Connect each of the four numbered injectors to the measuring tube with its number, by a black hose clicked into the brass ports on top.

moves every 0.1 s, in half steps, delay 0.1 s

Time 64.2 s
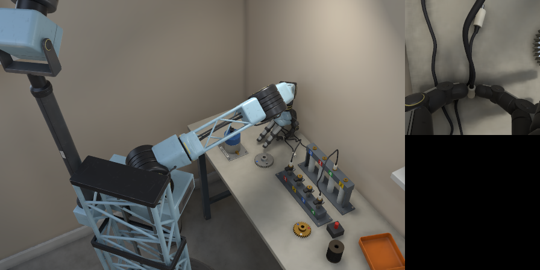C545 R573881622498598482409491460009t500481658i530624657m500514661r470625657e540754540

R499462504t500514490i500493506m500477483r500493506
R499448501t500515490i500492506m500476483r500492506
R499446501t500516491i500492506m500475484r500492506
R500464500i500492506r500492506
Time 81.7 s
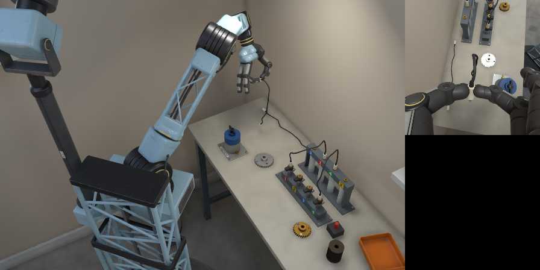C545 R541792627532586461416507446005t500483657i530595676m500511659r470599675e495692548

R483470382487510482500
R484480383487510482500
R487492386488510483500
R491500387490510485500
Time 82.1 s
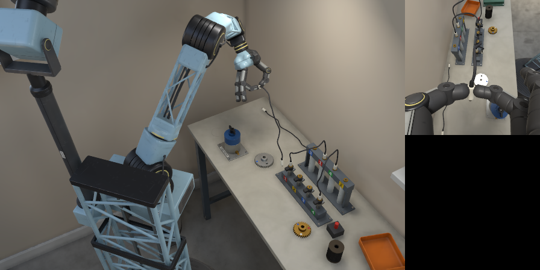C545 R538785603540578452414514451005t500483657i530595676m500511659r470599675e485678537

R496506388488508486500
R498510391488508486500
R504506397491508486500
R509498398491508486500
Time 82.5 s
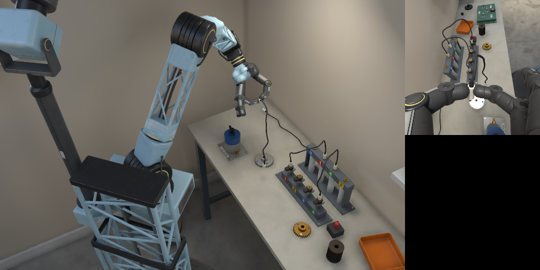C545 R538786580545570445413520454005t500483657i530595676m500511659r470599675e478671528

R514496398491506486500
R519500402491506486500
R523504406493506487500
R524508407493504487500
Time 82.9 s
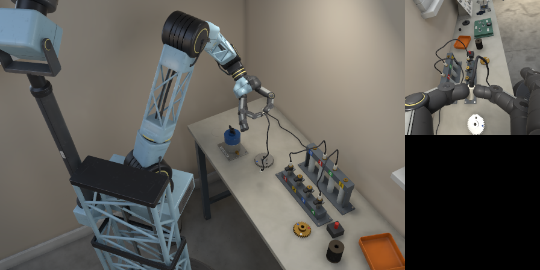C545 R540786559550562439414527457005t500483657i530595676m500511659r470599675e473666522

R526510409491504489500
R526514412491504489500e511498483
R527520419491502489500
R528524421491500489500
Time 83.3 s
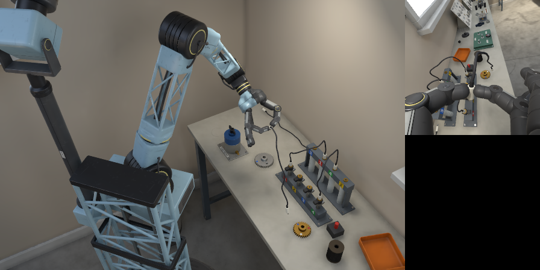C545 R546788541553554434415532458005t500483657i530595676m500511659r470599675e473665517

R526526429491500489500
R526526434491500489500
R525532438490498490500
R524536443488496492500
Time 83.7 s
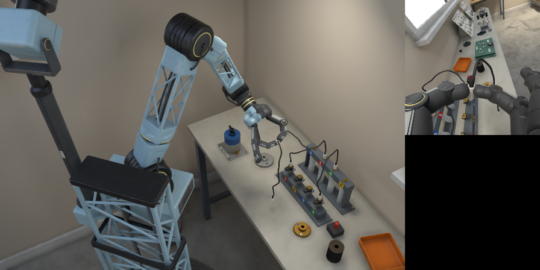C545 R552793525556546431418536456005t500483657i530595676m500511659r470599675e477666517

R524540448488494492500
R524546454487492493500
R524552463484490493500
R525556471484488493500
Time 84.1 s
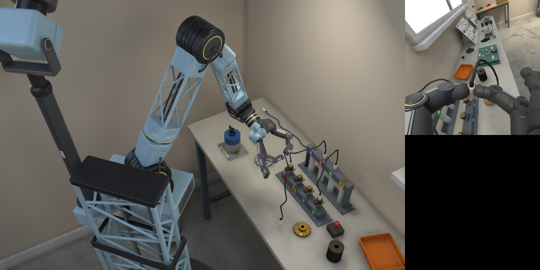C545 R557801514561537430421537450005t500483657i530595676m500511659r470599675e486672520

R534564485480484495500e563566562
R539574493476480496500e553580592
R547578506474476498500e547592605
R552576521472474501500
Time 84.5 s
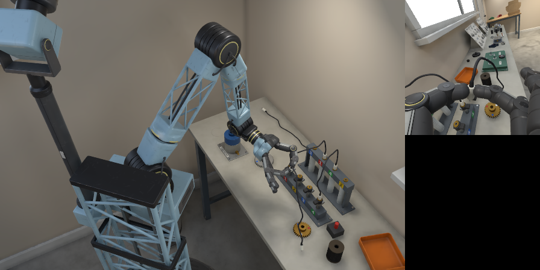C545 R564814510570525433429532438005t500483657i530595676m500511659r470599675e499685533

R556574528470472502500
R569578535466466507500
R580582543462460508500
R573580545466464509500
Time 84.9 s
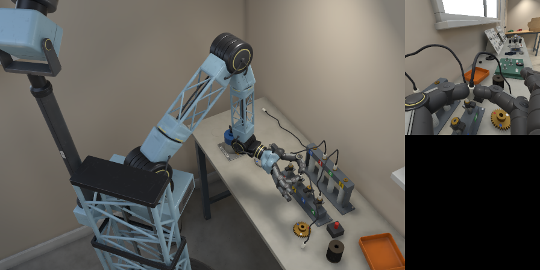C545 R576830515582513444442515420005t500483657i530595676m500511659r470599675e509705549

R556572539478476506500
R532548527490488505500
R512522514
hold
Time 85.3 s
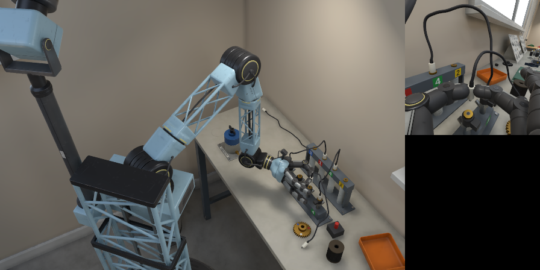C545 R588844523590508457457498410005t500483657i530595676m500511659r470599675e516723557

R500498500500498500500
R500498500
hold
hold
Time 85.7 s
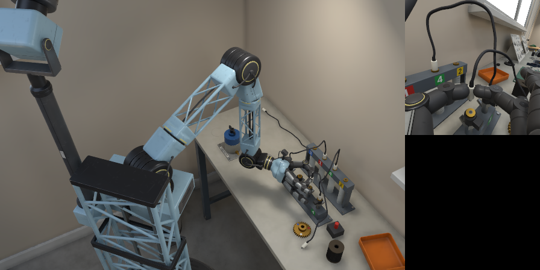C545 R589844524590509458458498409005t500483657i530595676m500511659r470599675e516723558

R497510500t500520487m500469477r500499500
R496526499m500468475
R496534499t500522486m500466474r500499500
R499528499r500497501
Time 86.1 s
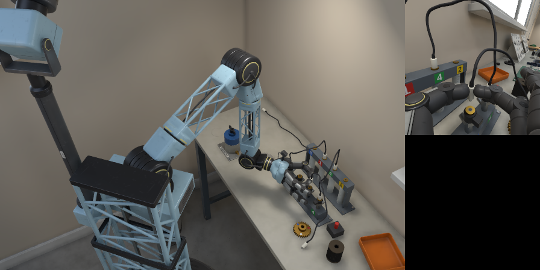C545 R588847524590509458458498409005t500483657i530595676m500511659r470598675e517725558

R499522499
R500520500
R500516500
hold
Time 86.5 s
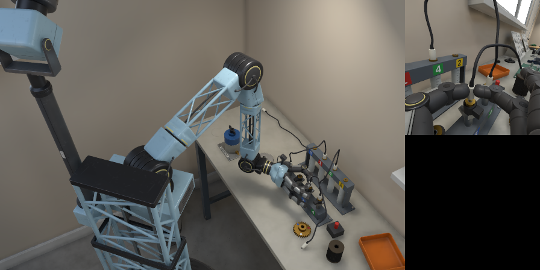C545 R588852523590508458458498409004t500483657i530595676m500511660r470595676e519731560

hold
R500510500
R500514500500500500500
R500518500
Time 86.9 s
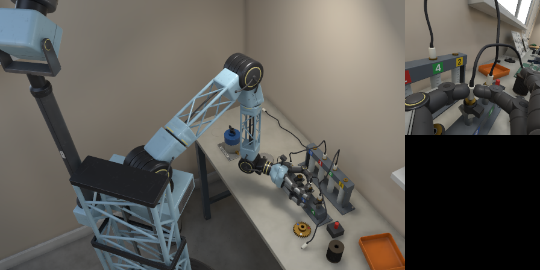C545 R588852523590508458458498409004t500483657i530595676m500511660r470595676e519731560

R500518500
R500516500
hold
hold
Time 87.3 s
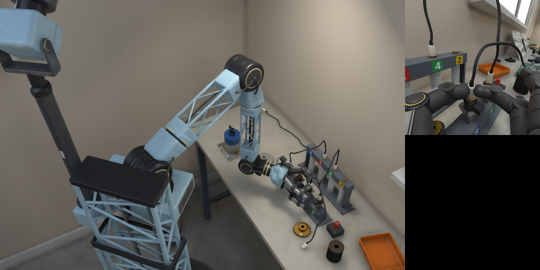C545 R588854523590508458458498409004t500483657i530595676m500511660r470595676e520733560

hold
R500512500500500500500
R500514500501500499500
hold
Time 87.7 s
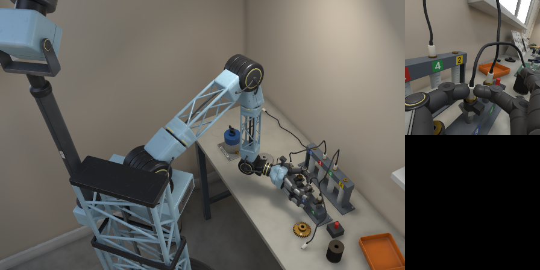C545 R588854523590508458458499409004t500483657i530595676m500511660r470595676e520733560

hold
R500508500
R500504500
R499500501
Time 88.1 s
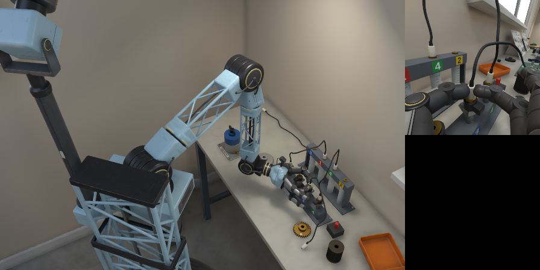C545 R588854523590508458458499409004t500483657i530595676m500511660r470595676e520733560

R499498501
R500498500499500499500
hold
hold
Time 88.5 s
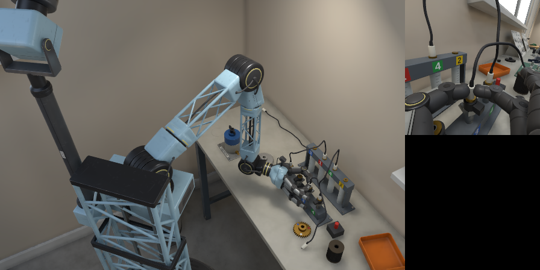C545 R588854523590507458458499409004t500483657i530595676m500511660r470595676e520733560

Rt500512493m500480488
Rt500500499m500499500
R500498500t500499500m500500501
Rm500500499
Rt500499500m500500499
hold
Rt500495500i500502499m500504500r500502499
Rt500491501i500515492m500510500r500515492
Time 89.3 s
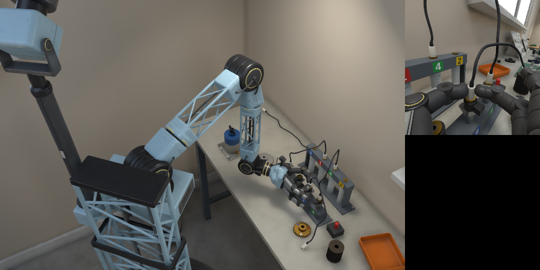C545 R588853523590507458458499409009t500481657i530595676m500513660r470595676e519733561

Rt500488500i500517491m500514499r500517491
Rt500494500i500516490m500508500r500516490
Rt500499500i500515490m500503500r500515489
Rt500502500i500513491r500512490
